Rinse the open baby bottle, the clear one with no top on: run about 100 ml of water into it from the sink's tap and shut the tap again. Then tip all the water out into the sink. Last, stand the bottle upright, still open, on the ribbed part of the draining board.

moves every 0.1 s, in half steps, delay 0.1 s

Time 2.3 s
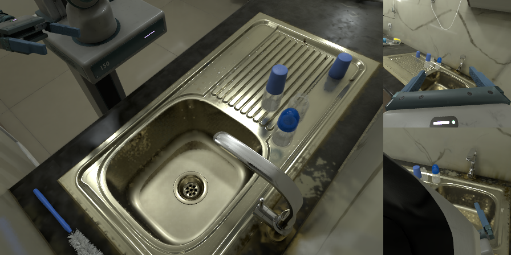C556 R425594369596507473478463410110e387511418

hold
R501502498502500501500
R504502495503498505495
R509504492508496512500
R516508487513492519496
R521512481518492526500
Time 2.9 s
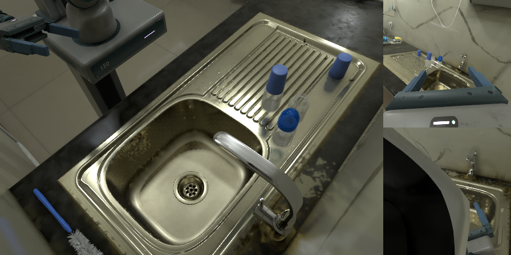C556 R426595368596512475481465408105e390511419

R524516476519492530494
R527520468518496531500
R532522459517498533495
R539528449517504533500
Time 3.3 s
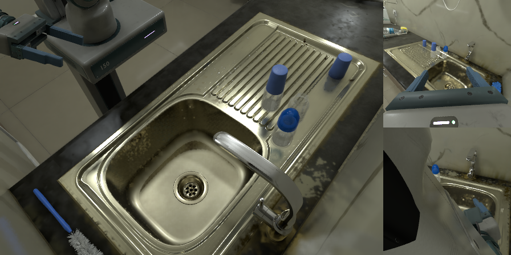C556 R431598363593534483492475404095e397508421

R546536437514508533496
R550542427512512532500
R551544420509516529497
R552544415508520525500
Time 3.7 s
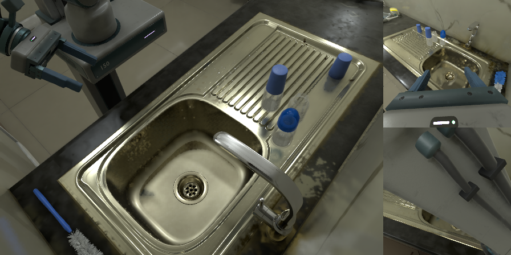C556 R440606351581556485493484402086e401509419

R553546414506522524496
R553548414506524521500
R553548417504526517497e508524436
R555546418505528515500e513528435
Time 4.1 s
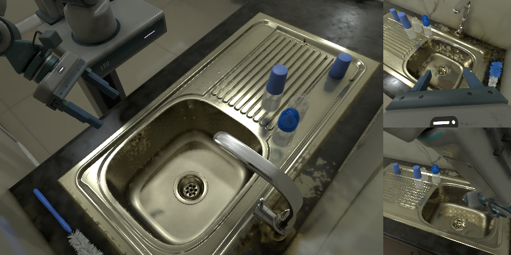C556 R452615333568570478481487403079e403512407

R558544420505530515497
R558538429505534512500
R558532442503536508497
R552524455505538504500
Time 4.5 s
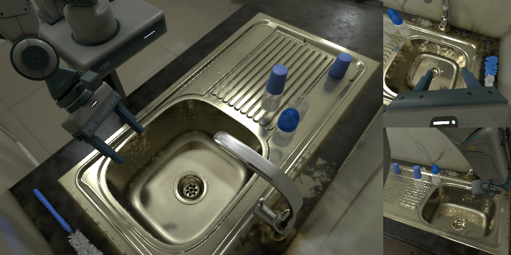C556 R464624316555577468462489408073e409518394

R549518468504538501497
R545512481501538498500
R542506488500538497500
R538502499498538496500
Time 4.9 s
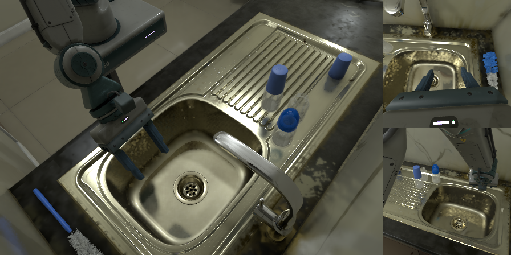C556 R474628309545579458441491419067e420521390

R539496504497536495496
R533492510497536495500
R531490513495536493500
R533490517494536492500
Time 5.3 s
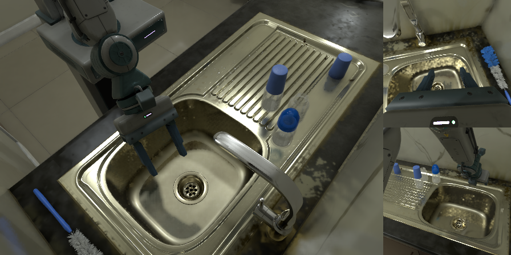C556 R483628309533577445420493441063e427520392

R531490516494536492495
R534488516494536492500
R535488517494536492497
R537490516492536493500
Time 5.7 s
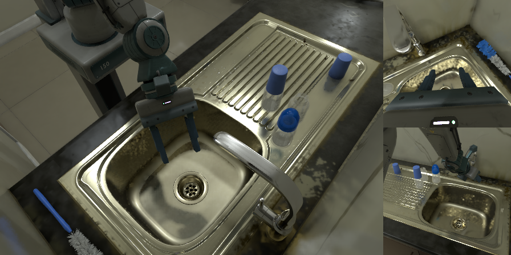C556 R489625313521573435407496465058e431521393

R539490515491536495495
R548490515491536495500
R556488514488534495492
R569490509484530497500
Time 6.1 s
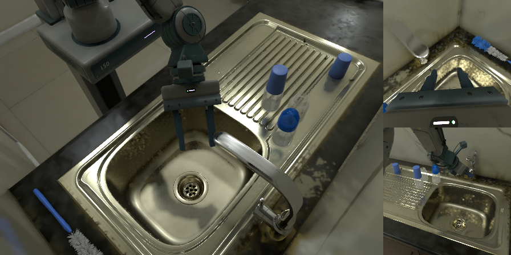C556 R498623316506568427400499491050e440523394

R588492502483524498493
R595500484483520498500
R591510462483518498496
R578522440487518497500
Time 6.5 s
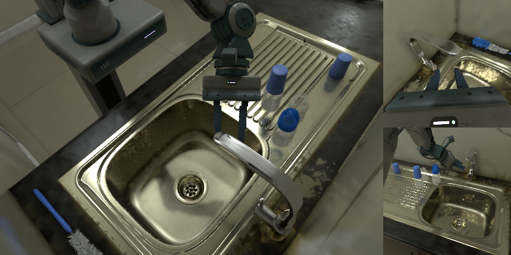C556 R515622316493560420400501510035e456533391

R564532426490520494500
R542546420491516492500
R520562425494510495500
R501564438497504497500
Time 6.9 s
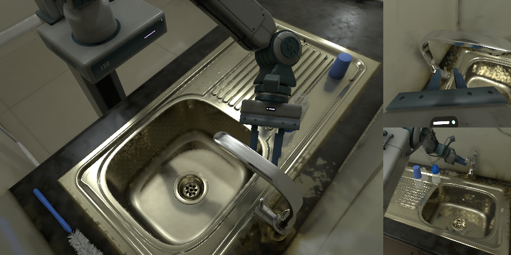C556 R529629302483554418403506524031e470553384

R494556452498500499497
R493542465
R494532476
R495520485
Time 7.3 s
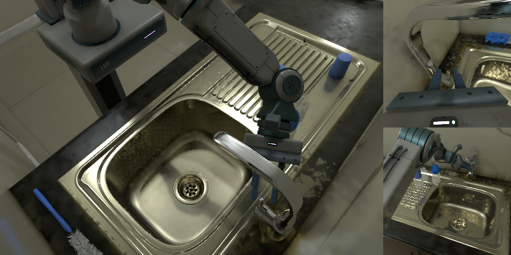C556 R529641292482553417404507526028e474565378

hold
hold
hold
R502500501500500500491
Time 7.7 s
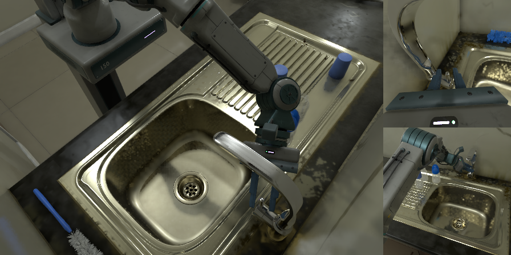C556 R528643290482553417404507526028e474567377

R502500504500500500480
hold
hold
hold
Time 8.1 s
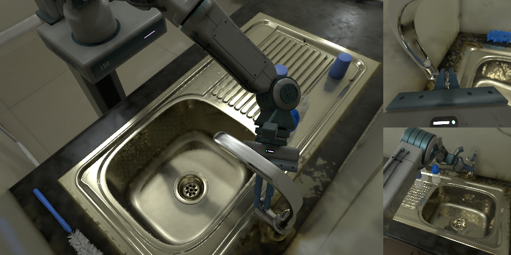C556 R528643290482553417404507526009e474567378

R503500500502500501497
R508500507502496507506
R514502512503490515500
R517504514506486524500
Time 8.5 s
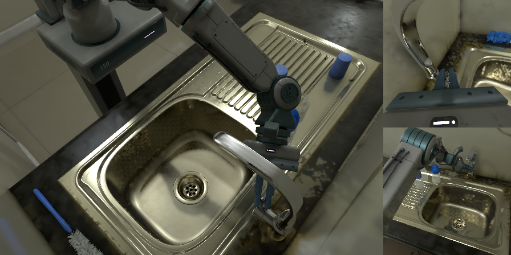C556 R529643291482553417403504524009e474567378

R517504514508484525500
R515506513506480526500
R515508513508478531500
R515508510507478532500
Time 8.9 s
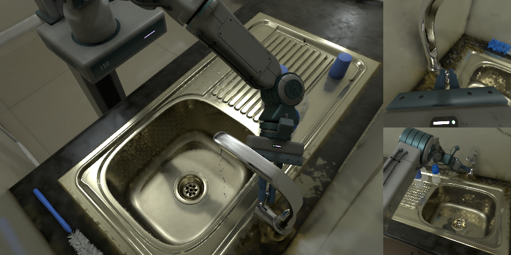C556 R531644294482553417402488514009e476568379

R513506506506480529500
R509504502504486520500
hold
hold
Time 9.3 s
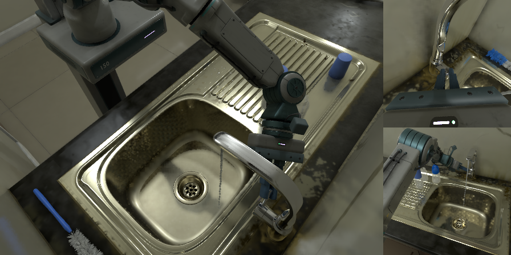C556 R532645296482553417405468501009e477569380

hold
hold
R501500498500500500500
hold
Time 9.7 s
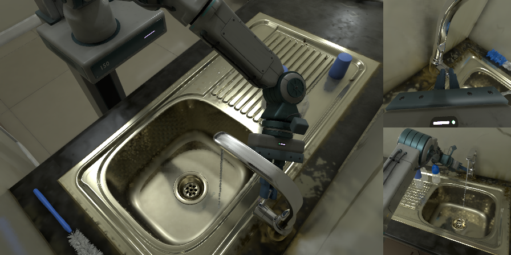C556 R532645296482553417405468501009e477569380

hold
hold
R500500500
hold
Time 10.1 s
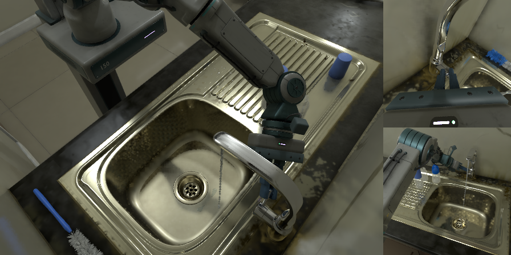C556 R532645296481553417405468501009e477569380

hold
hold
hold
R500500500500500500521
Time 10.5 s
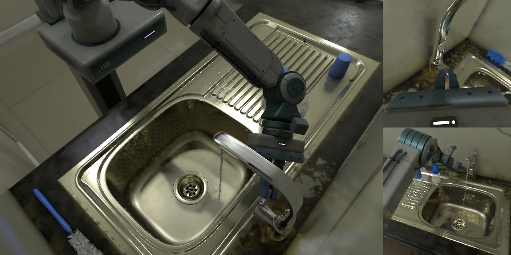C556 R532645296481553417405468501009e477569380

hold
hold
hold
R502494501
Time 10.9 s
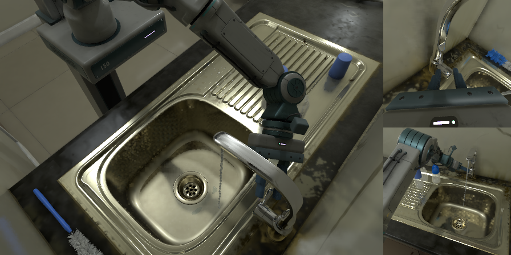C556 R532645296481553417405468501030e477569380

R505486507
R509468521
R511450536
R511436549500502494503
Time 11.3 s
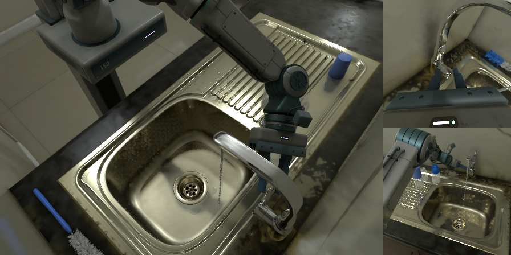C556 R534641299481553417405468501030e477567381

R511434557498510487500
R515440566496518483505
R521452574494522479500
R529464580493522478505
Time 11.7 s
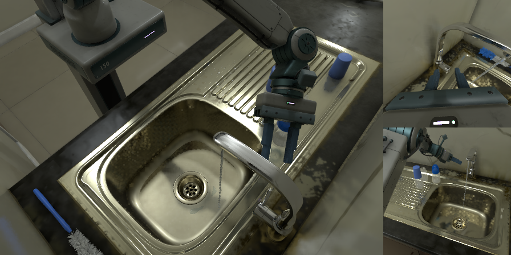C556 R537628312480553418403477509038e476556387

R535474585494522479500
R545484589496520483505
R551492588498516487500
R554500588498512490504
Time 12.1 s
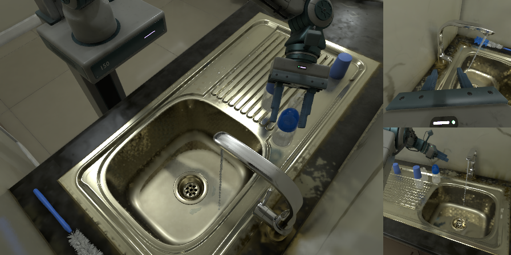C556 R545623330475553419403491524048e481554396

R555504587498508493500
R558512586500506494505
R559516585501506496500
R556524582501508496504
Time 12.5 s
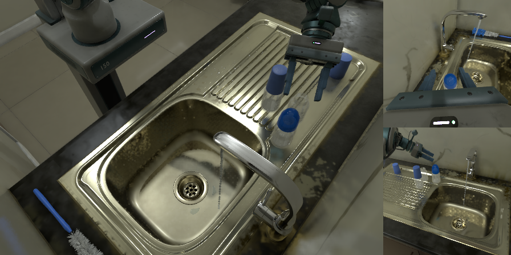C556 R557624349473554420405497530057e490561405

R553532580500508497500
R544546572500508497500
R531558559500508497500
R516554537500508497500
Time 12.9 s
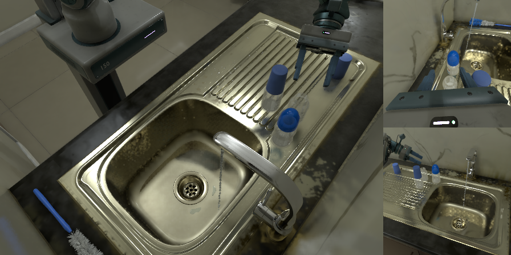C556 R567632365469555422407499536061e499575415

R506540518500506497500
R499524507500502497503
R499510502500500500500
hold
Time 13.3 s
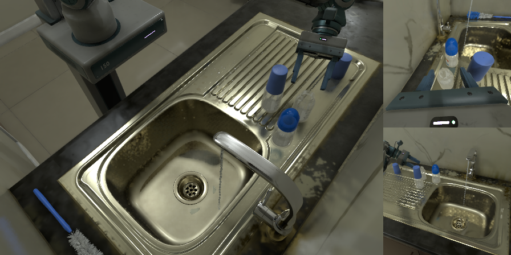C556 R568640369467555423408500539064e503584419

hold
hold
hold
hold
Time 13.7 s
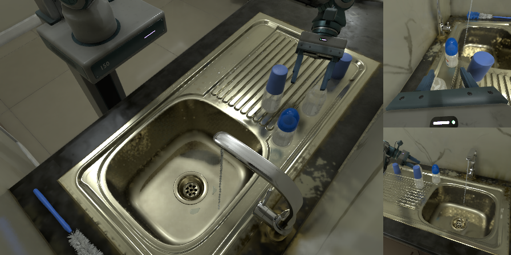C556 R568640368467555423408500539064e503585419

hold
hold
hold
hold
